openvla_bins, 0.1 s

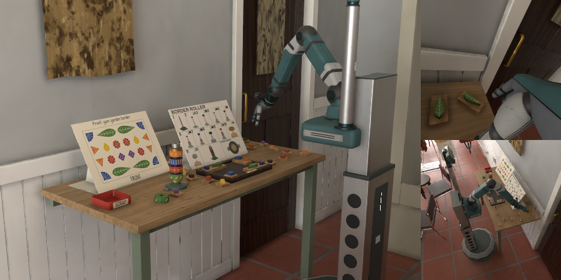R 243 -99 2816, -34 92 18, -9 -23 97, 67, tips 15 -9 124, 15 102 125, 6 43 74. Base. Camera 674, 0 -97 -23

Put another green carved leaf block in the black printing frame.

119 135 143 128 128 128 178 128 128 128 128 128 128 128 128 128 128 128 128
